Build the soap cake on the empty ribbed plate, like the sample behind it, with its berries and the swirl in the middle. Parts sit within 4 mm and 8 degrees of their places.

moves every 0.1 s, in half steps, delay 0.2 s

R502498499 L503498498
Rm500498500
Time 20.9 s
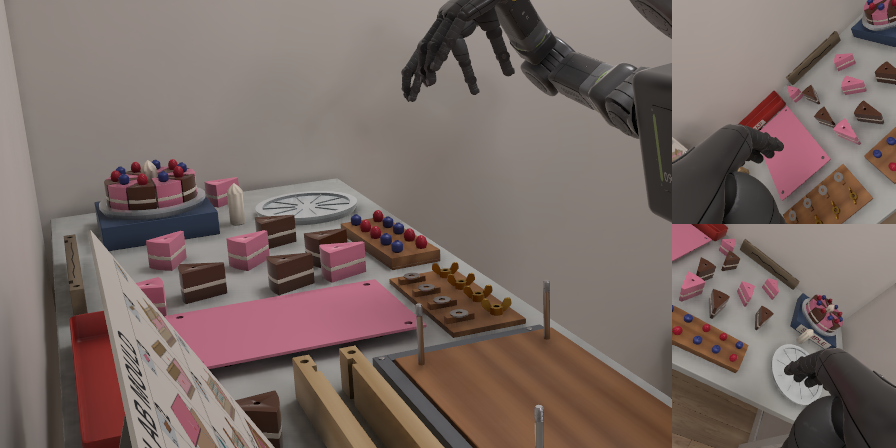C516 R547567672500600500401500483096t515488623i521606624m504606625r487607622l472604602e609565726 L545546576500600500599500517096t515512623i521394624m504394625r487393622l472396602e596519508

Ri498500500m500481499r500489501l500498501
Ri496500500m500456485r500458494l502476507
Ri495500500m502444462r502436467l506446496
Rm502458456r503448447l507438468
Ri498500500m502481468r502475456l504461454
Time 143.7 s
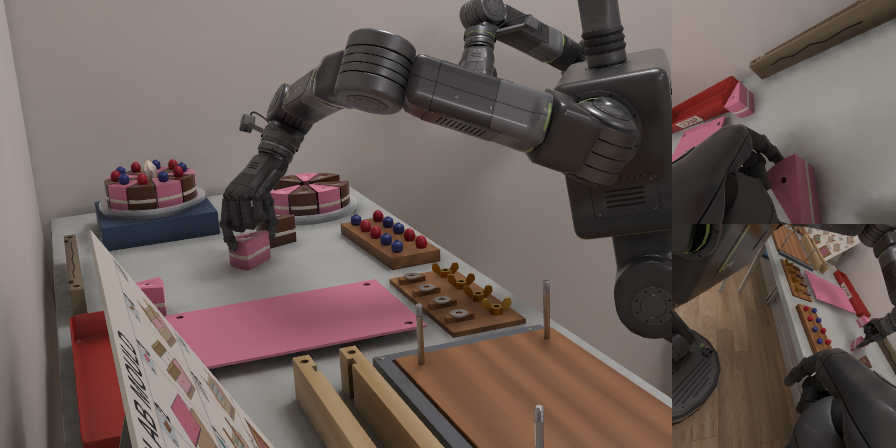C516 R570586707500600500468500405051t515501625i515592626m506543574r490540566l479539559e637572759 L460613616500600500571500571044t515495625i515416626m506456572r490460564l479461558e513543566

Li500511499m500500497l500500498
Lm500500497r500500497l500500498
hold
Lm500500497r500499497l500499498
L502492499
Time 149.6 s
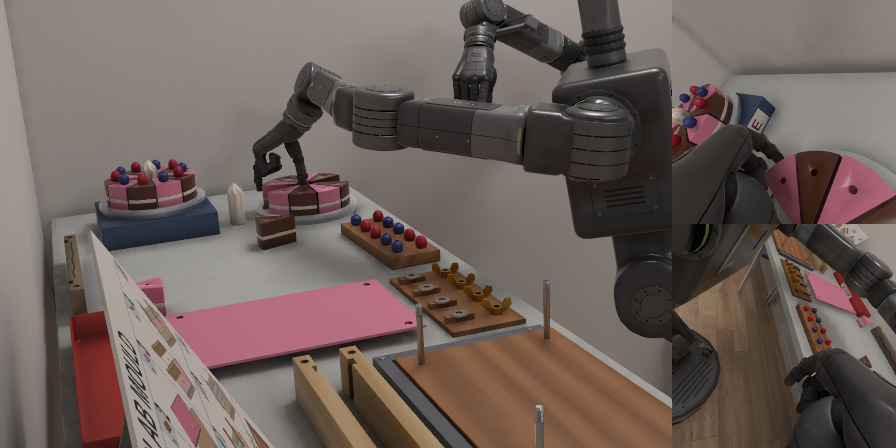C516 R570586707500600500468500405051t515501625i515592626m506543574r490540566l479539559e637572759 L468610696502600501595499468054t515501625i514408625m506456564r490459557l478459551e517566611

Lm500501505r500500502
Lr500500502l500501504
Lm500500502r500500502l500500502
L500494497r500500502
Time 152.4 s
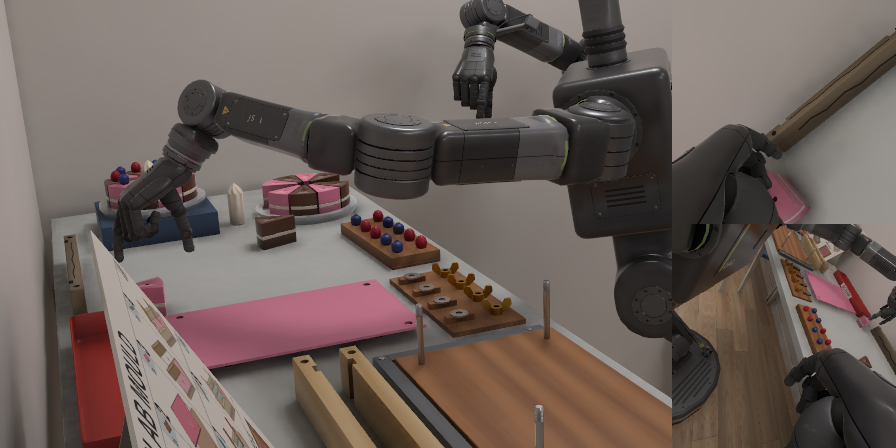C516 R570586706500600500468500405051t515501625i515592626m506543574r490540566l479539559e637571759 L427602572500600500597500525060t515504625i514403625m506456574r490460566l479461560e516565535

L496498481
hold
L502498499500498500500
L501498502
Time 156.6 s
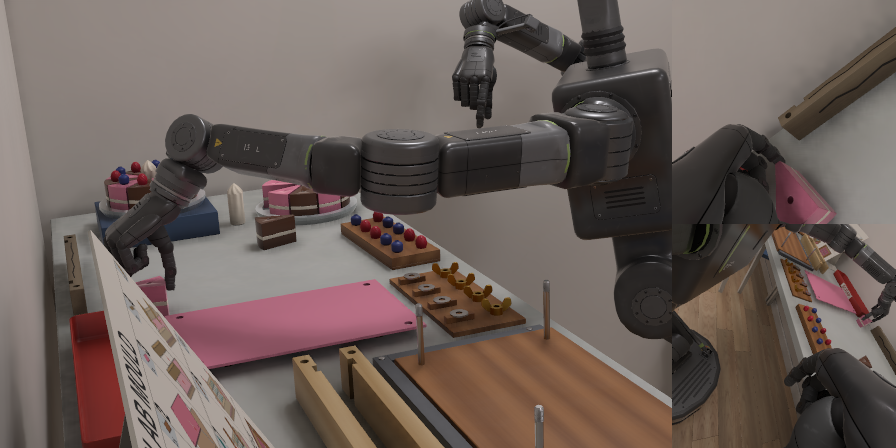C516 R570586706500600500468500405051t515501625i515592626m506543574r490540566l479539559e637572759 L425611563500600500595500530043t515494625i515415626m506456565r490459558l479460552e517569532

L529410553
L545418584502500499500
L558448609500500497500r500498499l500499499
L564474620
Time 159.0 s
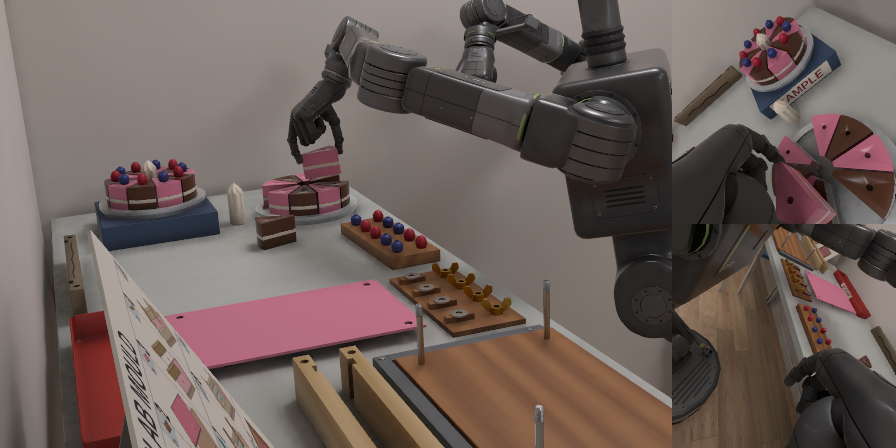C516 R570586707500600500468500405051t515501625i515592626m506543574r490540566l479539559e637572759 L489594688510599503595490529044t515494625i515415625m506455563r490457556l478458550e521551613

L507500510
hold
hold
Lt501488500
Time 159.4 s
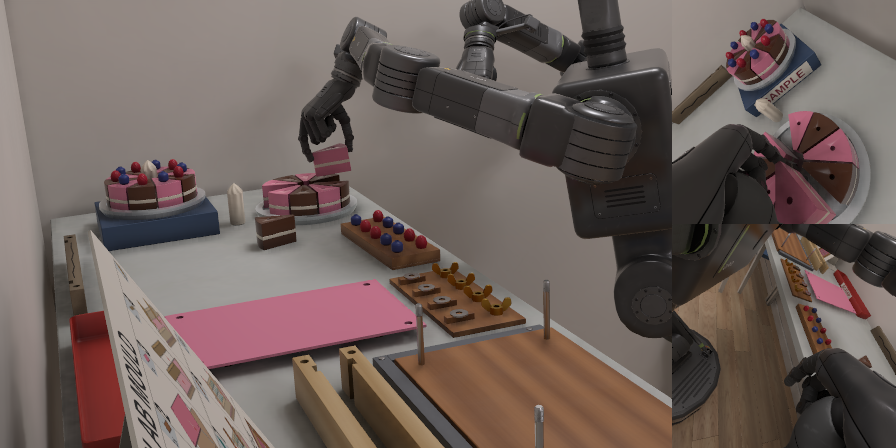C516 R570586707500600500468500405051t515501625i515592626m506543574r490540566l479539559e636572759 L493595695511599503595489529044t514494624i515416625m506455563r490457556l478458550e527553623

hold
hold
hold
L501498494
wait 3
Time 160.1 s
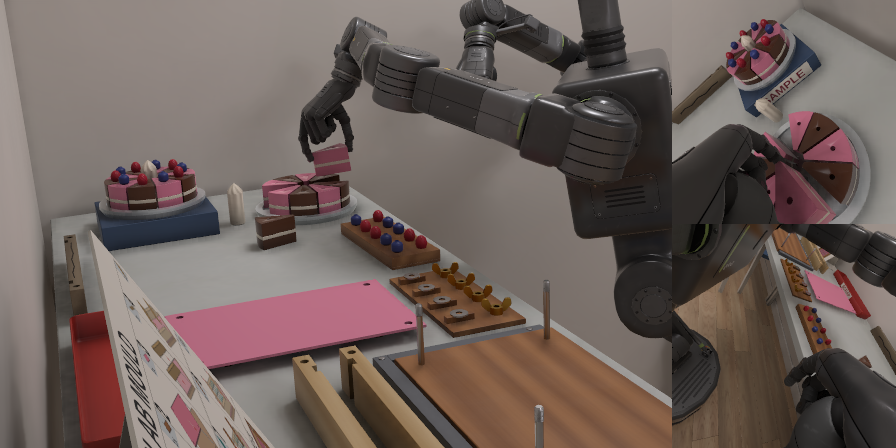C516 R570586707500600500468500405051t515501625i515592626m506543574r490540566l479539559e636572759 L493595695511599503595489529044t514494624i515416625m506455563r490457556l478458550e527553623

L502502496502498499500t502487500
L502510496503498500500
L500524497503498500500
L500534497
L500542497
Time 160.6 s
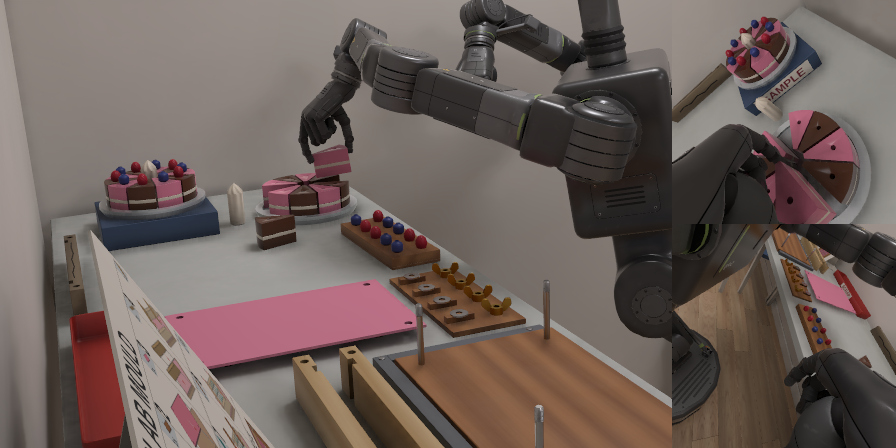C516 R570586707500600500468500405051t515501625i515592626m506543574r490540566l479539559e636572759 L493596695511599504595488530044t515494624i515416625m506455563r490457556l478458550e526554622

L502542496
L503538498
L503528498e500510503
L500520497
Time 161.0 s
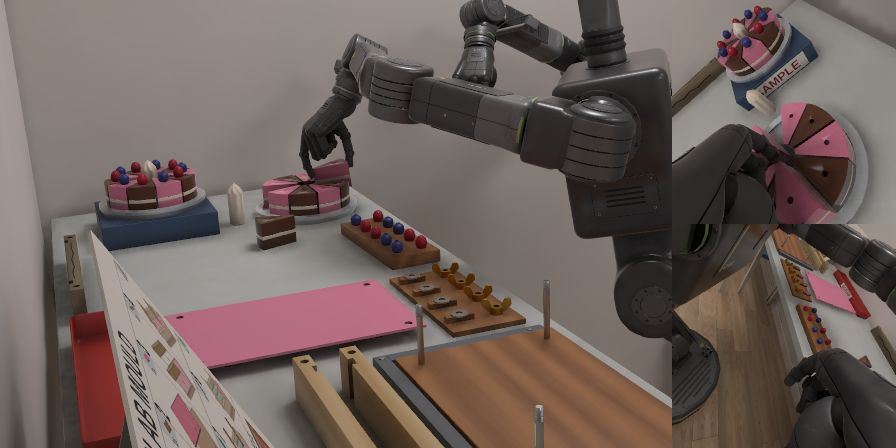C516 R570586707500600500468500405051t515501625i515592626m506543574r490540566l479539559e636572759 L492604695511599505595488530044t516494624i515416625m506455563r490456556l478458550e524558621

L499512496
L494506495
L491500494500500503500
L494500495499500508500
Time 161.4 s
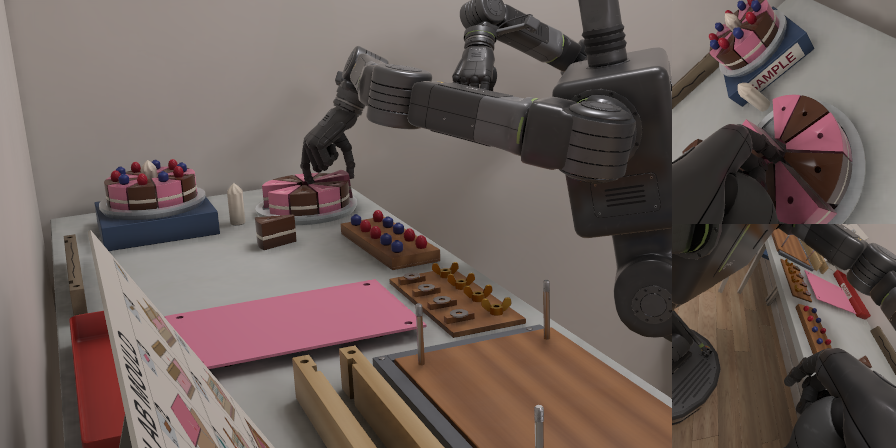C516 R570586707500600500468500405051t515501625i515592626m506543574r490540566l479539559e637571759 L492609695511599505595488530044t516494624i515416625m506455563r490457556l478458550e524560621

L503500498497500512500
L510502500496500515500
L513500500495500514500
L507500500497500510500
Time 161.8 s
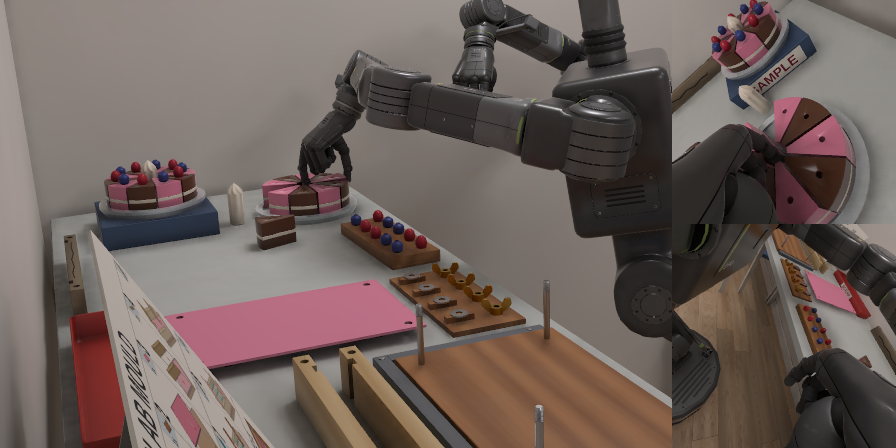C516 R570586707500600500468500405051t515501625i515592626m506543574r490540566l479539559e637571759 L491610694507600504595493530044t516494624i515416625m506455563r490457556l478458550e524560621

L503498498
hold
hold
Lt500494500i501506500
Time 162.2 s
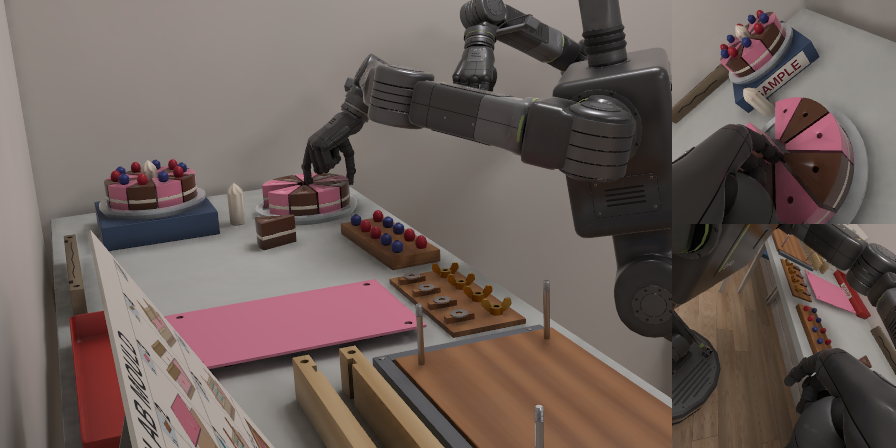C516 R570586707500600500468500405051t515501625i515592626m506543574r490540566l479539559e637571759 L492610695500600501595500530044t516494624i515415625m506455563r490457556l478458550e525560622

Lt499500500i500501500
Lt500501500i500499500
Lt500501500i500498500
Lt501502500i500498500
Lt500503500i500497500
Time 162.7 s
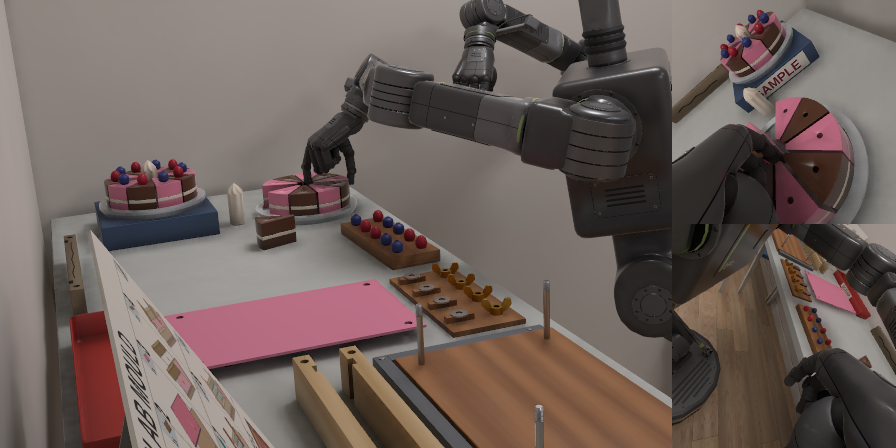C516 R570586707500600500468500405051t515501625i515592626m506543574r490540566l479539559e637571759 L492610695500600501595500530046t515495624i515414625m506455563r490456556l478458550e525560622

Lt500505500i500494500m500501504r500502504l500501503
Lt500503500m500501506r500501503
Lt500501500r500502507l501502506
Lm500500506r500501504l501501503
Lm500500506r500500504l501502504
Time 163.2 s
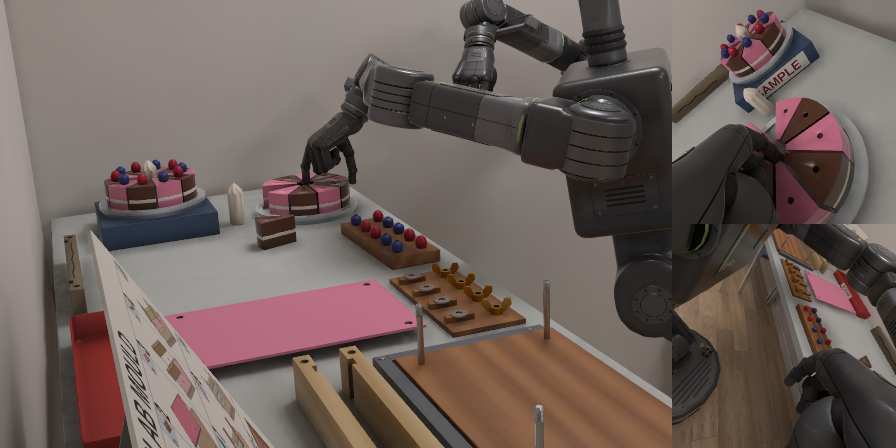C516 R570586707500600500468500405051t515501625i515592626m506543574r490540566l479539559e637571759 L492610695500600502595500530053t515500624i515408625m506456566r490458558l478459553e525560622

Lr500500502l501501503
Lm500500503r500500502
Lr500500502l500500502
L502492496r500500502
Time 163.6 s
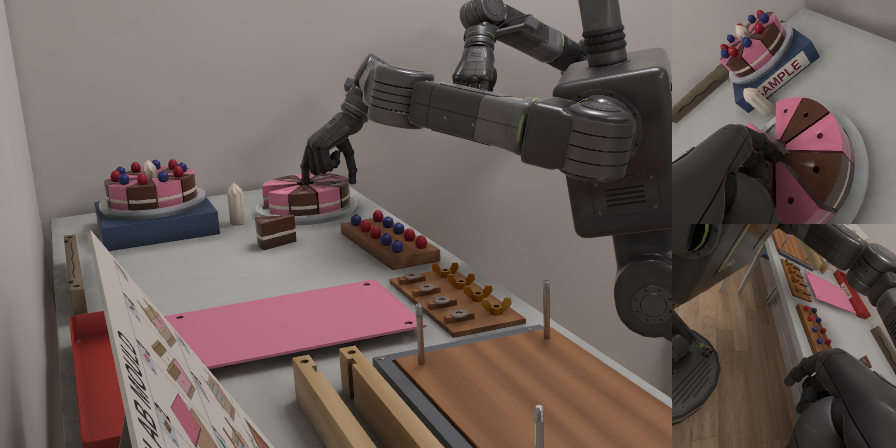C516 R570586707500600500468500405051t515501625i515592626m506543574r490540566l479539559e637571759 L492610695500600502595500530053t515499624i515407625m506456573r490459563l479461558e525560622

L502482496r500501501
L500460490500502500500r500501501
L497434480500506500500
R498498494t500495500i500505500 L493412450500516500500e474448442
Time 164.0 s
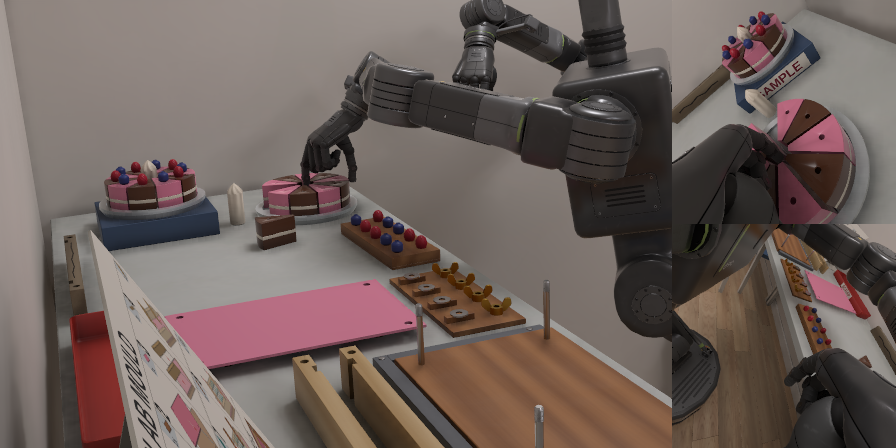C516 R570586707500600500468500405051t515501625i515592626m506543574r490540566l479539559e637571759 L492608695500600502595500530053t515499624i515407625m506456574r490459566l479461559e525560622

R489498488500502500500 L488402417500530500500e455438396
R468498474500508500500 L481412384500540500500e444444357
R438496456500518500500 L478434367500546500500e447462338
R410500440500524500500 L476462361499548498500
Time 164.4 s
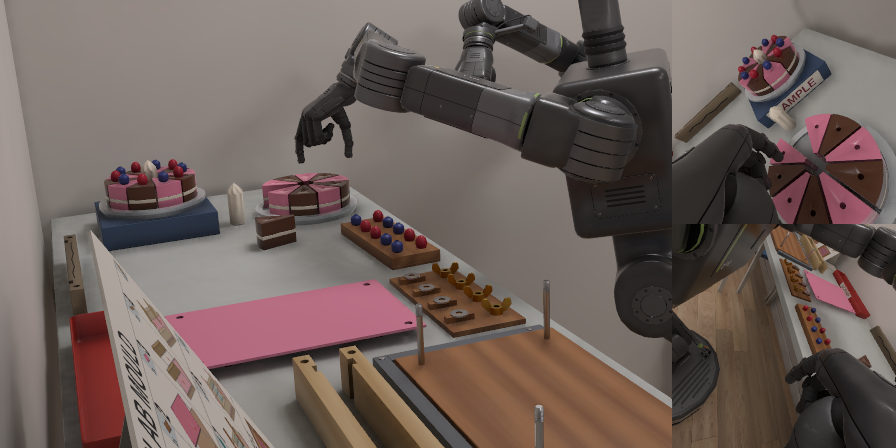C516 R569586706500600499467500406058t515497625i515597626m506543574r490540566l479539559e635572760 L490592684500600501599500517053t515499624i515407625m506456574r490460566l479461559e520551611

R393502430501528502500 L476480361499550498500
R386508423501530502500e373490487 L479496361499550498500
R383510423501532502500e373486477 L479498361500548500500
R383516423501532502500e376486467 L479498361500548500500
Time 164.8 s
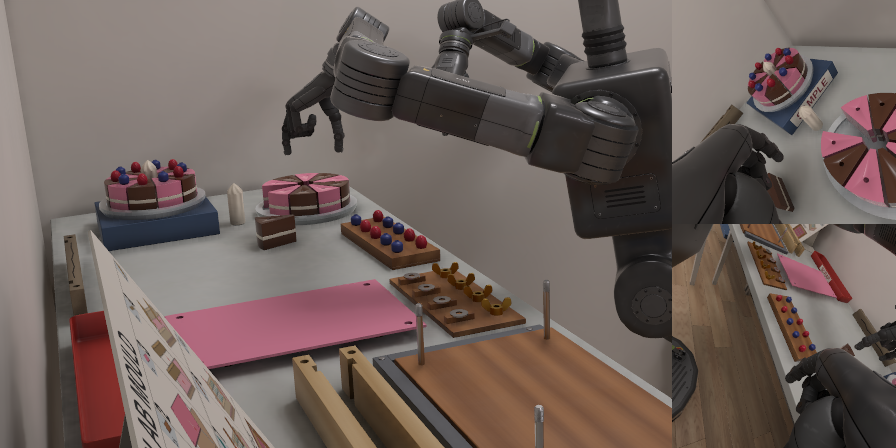C516 R552587695501600500453500412059t515496625i515597626m506543574r490540566l479539559e618572760 L486586658500600501599500485053t515499624i515407625m506456574r490460566l479461559e511547578

R384520421501532502500e381490461 L479498361500548500500
R382526421500532503500e384492451 L478498359498550501500
R382528421500532503500e388494443 L478498359498550501500
R381530424500532503500e395494436 L478498367500546500500
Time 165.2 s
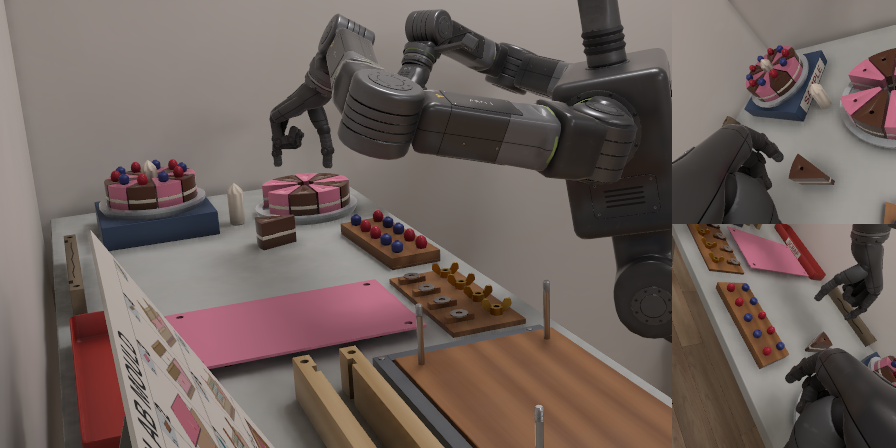C516 R529590680501600500436501424059t515496625i515597626m506543574r490540566l479539559e594569754 L482586632500600501589500454053t515499624i515407625m506456574r490460566l479461559e513554547

R381532424501532502500 L479498378499542498500
R381532424501534502500 L486496404498534501500
R384532424500534503500 L493498440498524501500
R384526427500532503500 L497498472
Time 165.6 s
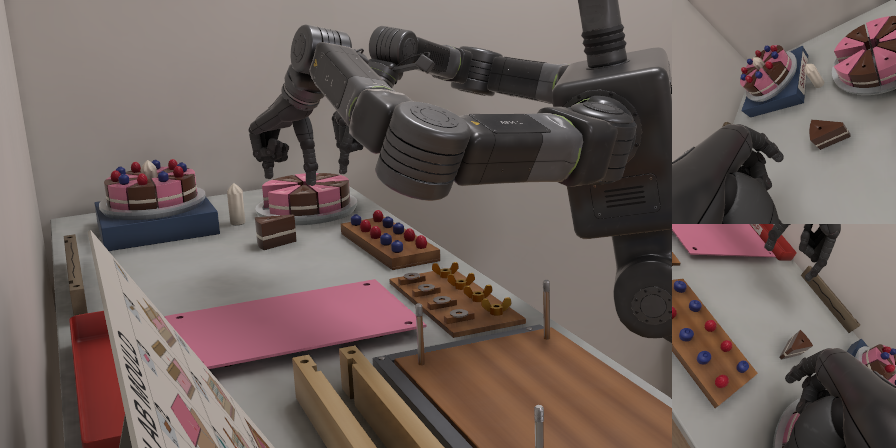C516 R506596665501600500421501439059t515496625i515597626m506543574r490540566l479539559e573568742 L477586607500600501572500430053t515499624i515407625m506456574r490460566l479461559e524561523

R381522427500532503500
R386516430501530502500e429490388
R396512433500530503500e437488385 L504496502
R419506448500524503500
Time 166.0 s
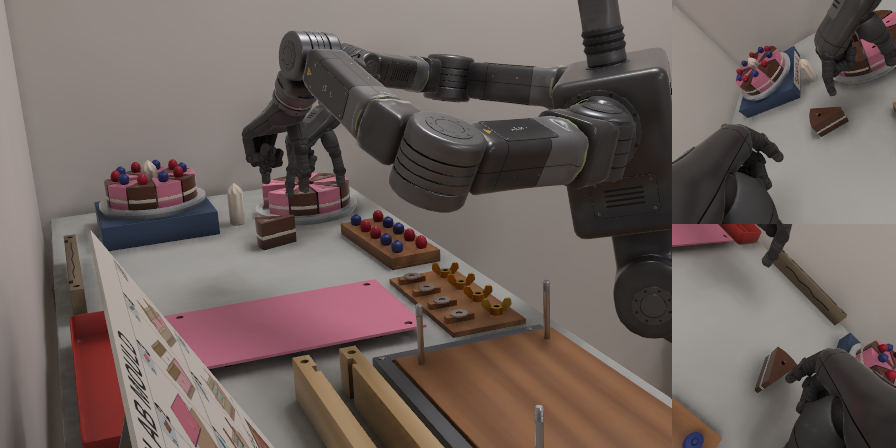C516 R483601650501600500410501456059t515496625i515597626m506543574r490540566l479539559e556567723 L476586601500600500566500425053t515499624i515407625m506456574r490460566l479461559e528564518

R449502468500516503500
R474498489
R492498499
hold
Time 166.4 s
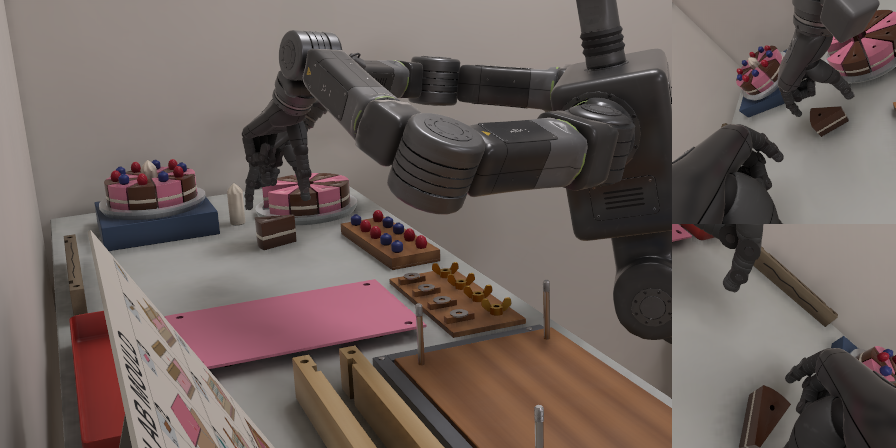C516 R469603640501600500405501469059t515496625i515597626m506543574r490540566l479539559e547566705 L476586601500600500566500425053t515499624i515407625m506456574r490460566l479461559e528564518

hold
hold
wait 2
R504496505 L504498505
hold
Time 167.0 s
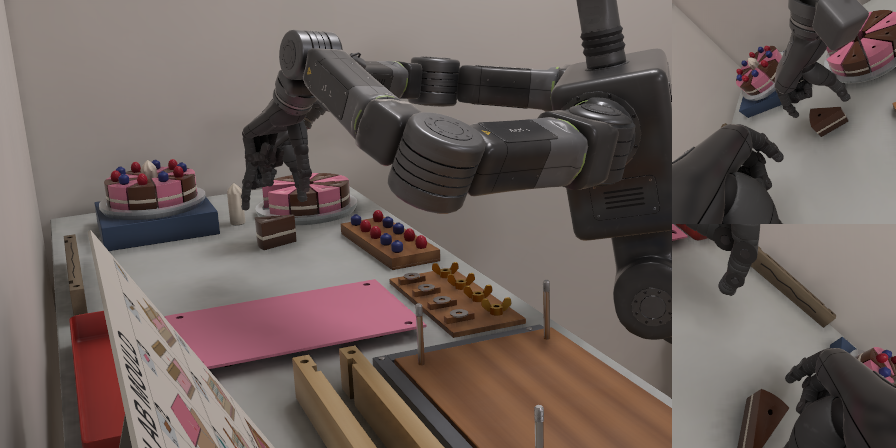C516 R468603640500600500405500469059t515496625i515597626m506543574r490540566l479539559e547566704 L477586601500600500566500425053t515499624i515407625m506456574r490460566l479461559e528564518

hold
hold
hold
R503510500
R501524502t500502500i500498500
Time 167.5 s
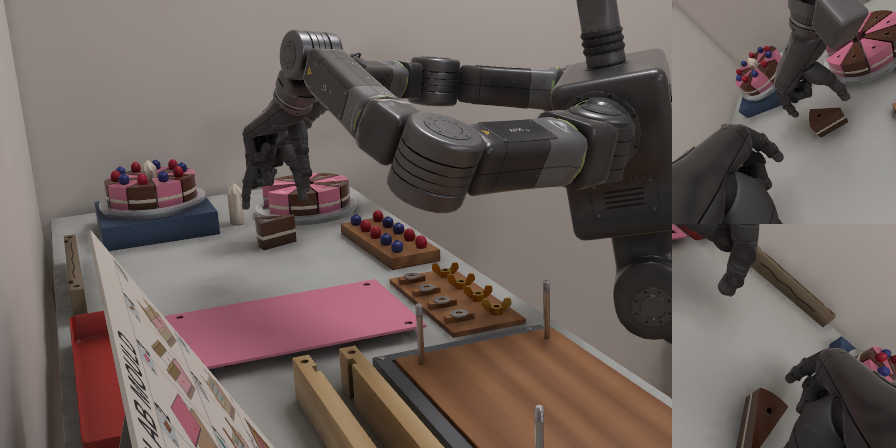C516 R468603641500600500405500469059t515496625i515597626m506543574r490540566l479539559e547566704 L477586601500600500566500425053t515499624i515407625m506456574r490460566l479461559e528564518

R501538502
R502538503t500507501i500494501m500500498r500500498l500500499
R504534502t499500500i500500499m500501500r501500500l500500501
R503524500t500503500i500497500m500500499r500500499l501500500
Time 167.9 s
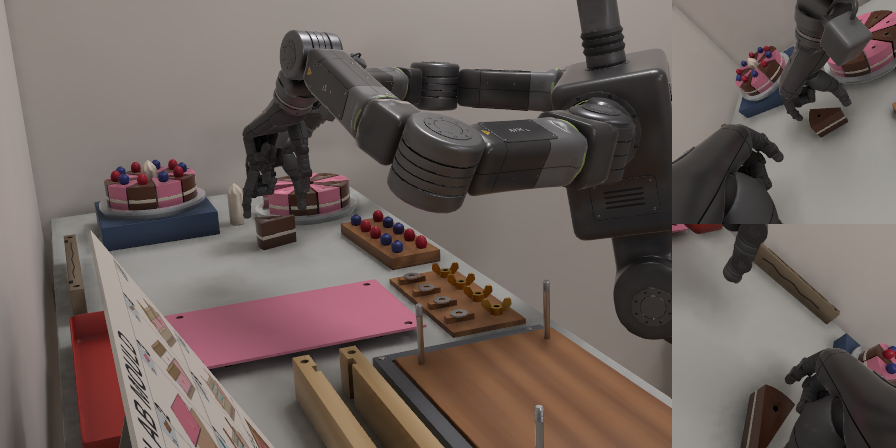C516 R468608641500600500405500469056t515498625i515595626m506543574r490540566l479539559e547568704 L477586601500600500566500425053t515499624i515407625m506456574r490460566l479461559e528564518

Rt500499499i500501499m500500501r500500501l500500501
R503502500t500502500i500497500r499500500
Rt500499500i500501500
Rt500504500i500495500
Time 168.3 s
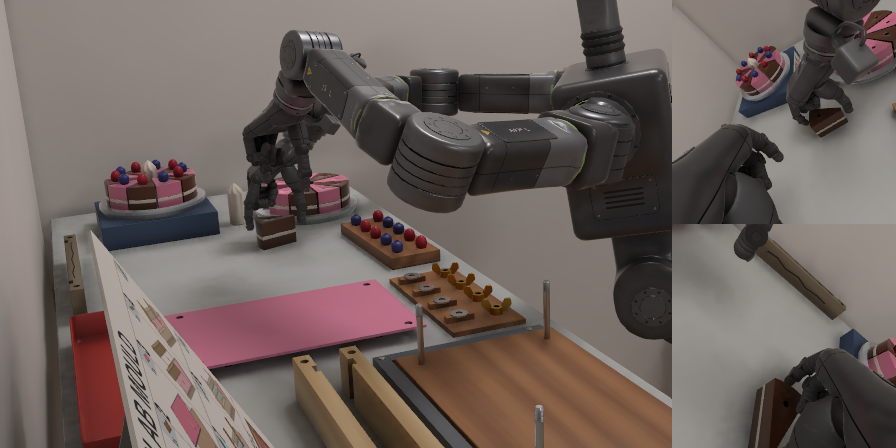C516 R468612641500600500405500469052t515501625i515592625m506544574r490540566l478539560e547571705 L477586601500600500566500425053t515499624i515407625m506456574r490460566l479461559e528564518

Ri500495500
Rr501500500
Rt500504500i500495500
Rt500504500i500495500
Ri500499500
Ri500497500l501500499
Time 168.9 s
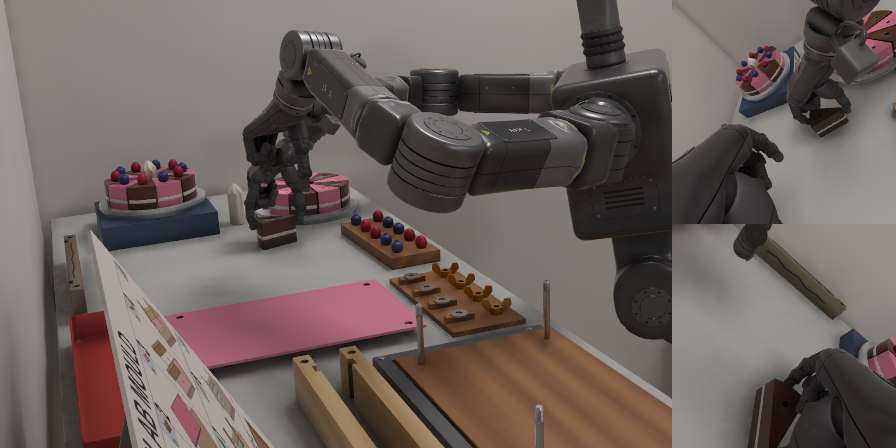C516 R468612641500600500405500469045t515505625i515586625m506544574r490540566l478539560e547571705 L477586601500600500566500425053t515499624i515407625m506456574r490460566l479461559e528564518

Rt500507500i500492500m500500498r500500498l501500498
Rt500511500i501487500m500500497r500500497l501500497
Ri501488500m500500497
Rt500513500i501488500m500500497r500500497l501500497
Rm500500497r500500497
Rm500500497l500500498
Rm500500497r500500497l500500498
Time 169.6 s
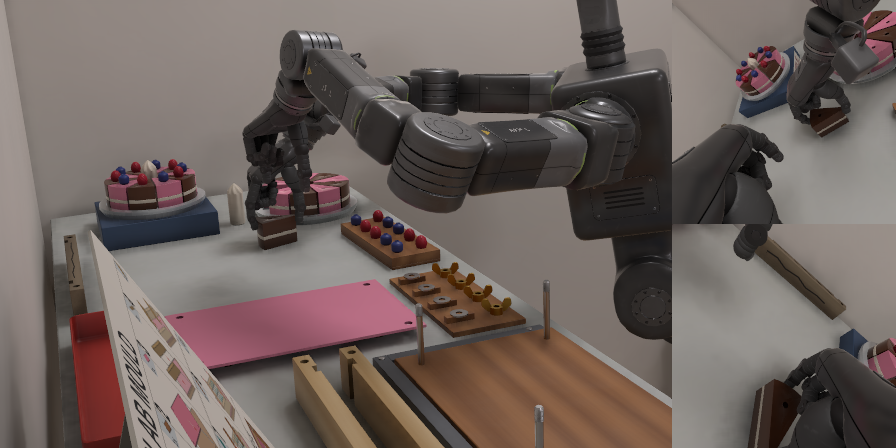C516 R468612641500600500405500469043t515506625i515585626m506544571r491540563l479539557e547571705 L477586601500600500566500425053t515499624i515407625m506456574r490460566l479461559e528564518

hold
R503496500m500500497r499500497l500501498
R503486500
R502468503t501512499m500500497r500501498l500501498
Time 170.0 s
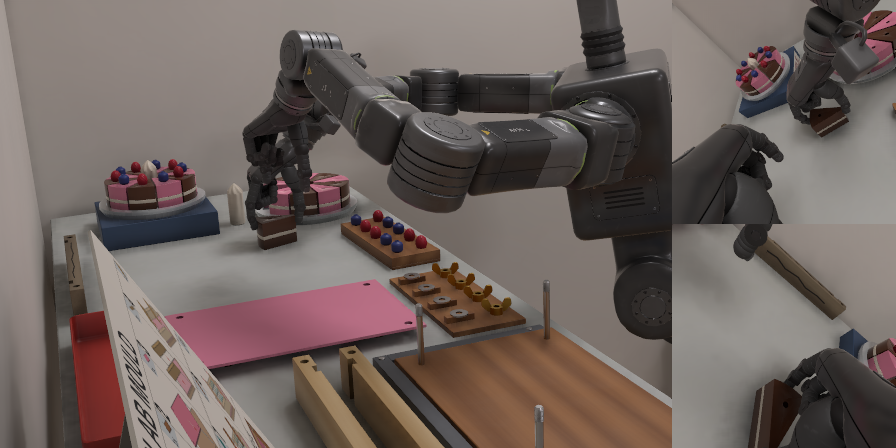C516 R468612641500600500405500469043t515506625i515585626m506544567r491540559l479539554e547571705 L477586601500600500566500425053t515499624i515407625m506456574r490460566l479461559e528564518

R504436515e504464502
R502410533500500503500e510452513
R502404573499502506500t501512500m500501499r499501499l500501499
R502422613498502507500
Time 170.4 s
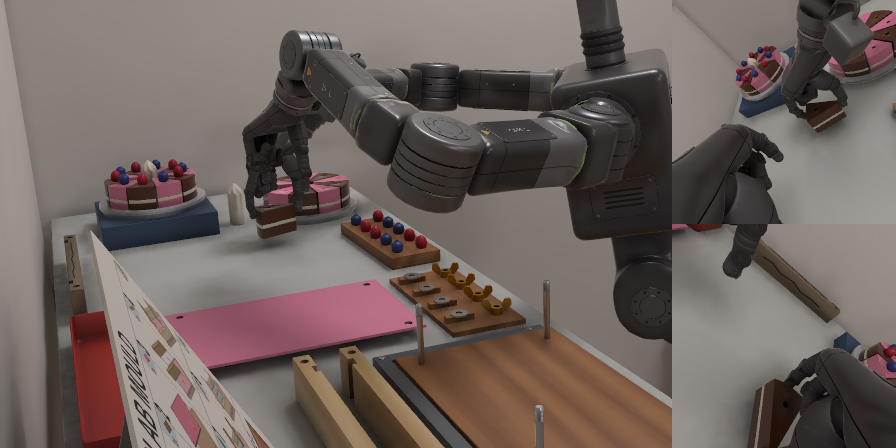C516 R468605642500600500405500469043t515507624i515585626m506544564r491541557l479540552e547569705 L477586601500600500566500425053t515499624i515407625m506456574r490460566l479461559e528564518

R503454642496502508500
R502478653496500511500r500502499e552512593
R502498648497500510500e552520583
R502502633497500510500e546520568
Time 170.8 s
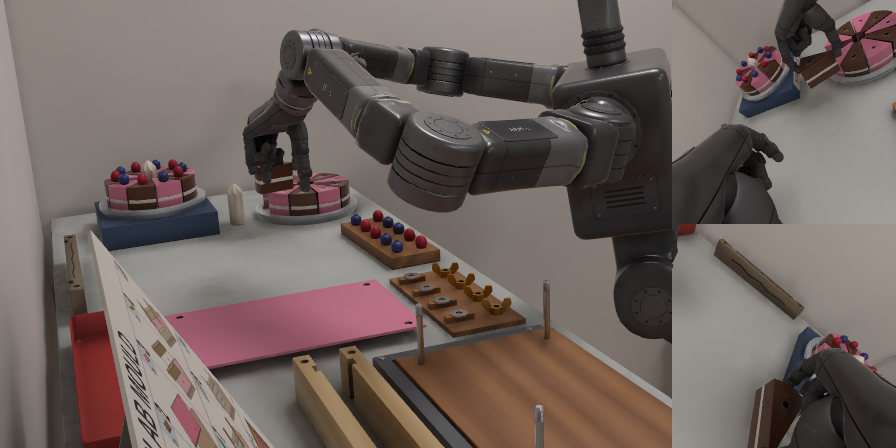C516 R468592663495600498405495470043t515507624i515585626m506545563r490541556l478541551e553563717 L477586602500600500566500425053t515499624i515407625m506456574r490460566l479461559e528564518

R503508592
R502512556498502504500
R502506523
hold
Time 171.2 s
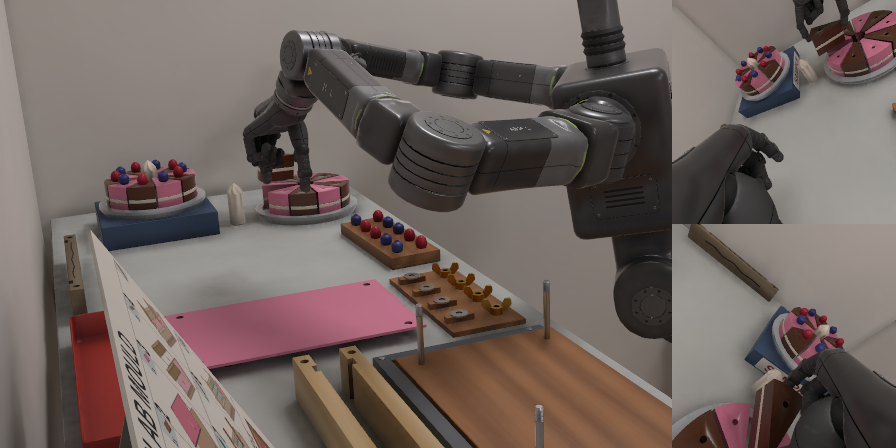C516 R468594686490599496405489471043t515507624i515585626m506545563r490543556l478541551e562567731 L477586602500600500566500425053t515499624i515407625m506456574r490460566l479461559e528564518

hold
hold
R503504500501498502500
R500512500
R501526502
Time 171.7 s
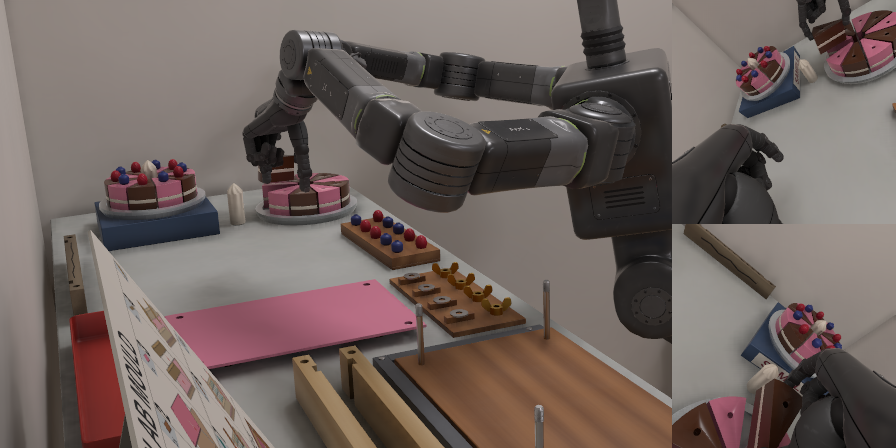C516 R467594687489599496405489471043t515507624i515585626m506545563r490543556l478541551e563568732 L477586601500600500566500425053t515499624i515407625m506456574r490460566l479461559e528564518

R501534502
R503542500
R503542500
R503536500
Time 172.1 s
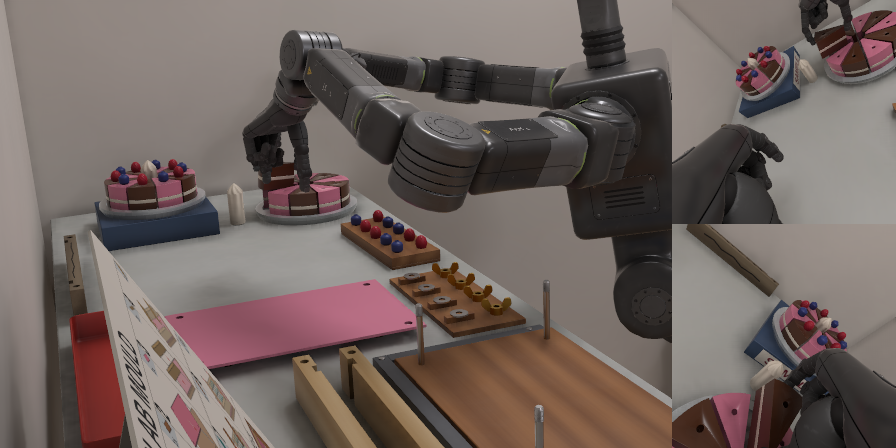C516 R467599687489599497405488470043t515507624i515585626m506545563r490543556l478541551e563571733 L477586601500600500566500425053t515499624i515407625m506456574r490460566l479461559e528564518

R503530500
R506520501
R506514501
R510504503
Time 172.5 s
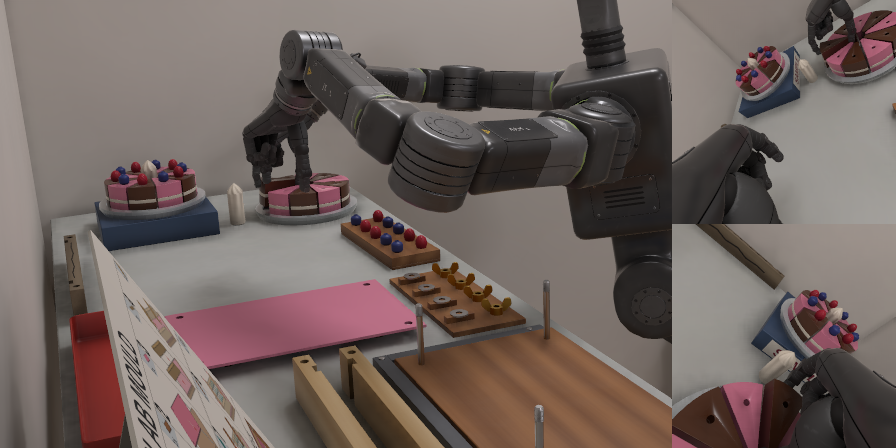C516 R467607687489599497405488470043t515507624i515585626m506545563r490543556l478541551e564575733 L477586601500600500566500425053t515499624i515407625m506456574r490460566l479461559e528564518

R511502504500500497500
R508500504502500493500
R501500502503500488500
R496502498505500486500
